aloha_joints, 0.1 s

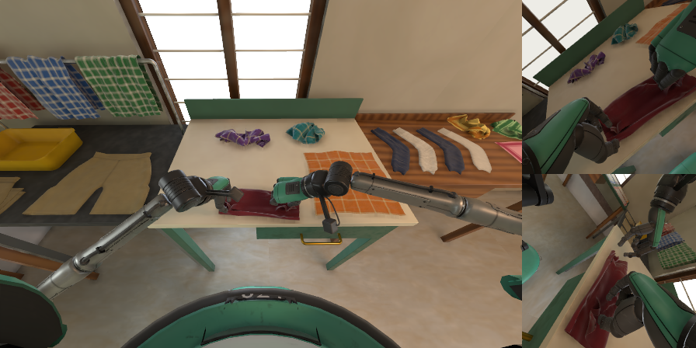R joints 53 57 -79 120 63 -42 -29, 382 -71 896, 28 -2 -96, 7 100 0, 17, tips 15 24 125, 15 69 126, 6 44 74, -10 40 66, -21 39 59. L joints 11 42 -36 132 21 -80 47, 367 106 918, -8 -9 -99, -99 14 7, 12, tips 15 -27 124, 15 -66 125, 7 -43 75, -10 -40 66, -22 -39 60. Torso joints 340. Base. Head 0 48. Camera 96 0 1392, 64 0 -77, 0 -100 0
[0.196, 0.730, -0.635, 2.312, 0.360, -1.404, 0.824, 0.13, 0.015, -0.027, 0.124, 0.015, -0.066, 0.125, 0.007, -0.043, 0.075, -0.010, -0.040, 0.066, -0.022, -0.039, 0.060, 0.931, 0.989, -1.383, 2.094, 1.101, -0.728, -0.513, 0.18, 0.015, 0.024, 0.125, 0.015, 0.069, 0.126, 0.006, 0.044, 0.074, -0.010, 0.040, 0.066, -0.021, 0.039, 0.059, 0.340, 0.000, 0.000, 0.000, 0.001, 0.839]

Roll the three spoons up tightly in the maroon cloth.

[0.196, 0.730, -0.635, 2.312, 0.360, -1.404, 0.824, 0.13, 0.015, -0.028, 0.124, 0.015, -0.066, 0.125, 0.006, -0.043, 0.074, -0.010, -0.041, 0.066, -0.021, -0.039, 0.060, 0.912, 0.990, -1.395, 2.084, 1.077, -0.696, -0.543, 0.18, 0.015, 0.025, 0.125, 0.015, 0.068, 0.126, 0.006, 0.044, 0.074, -0.010, 0.040, 0.066, -0.021, 0.039, 0.059, 0.340, 0.000, 0.000, 0.000, 0.001, 0.839]
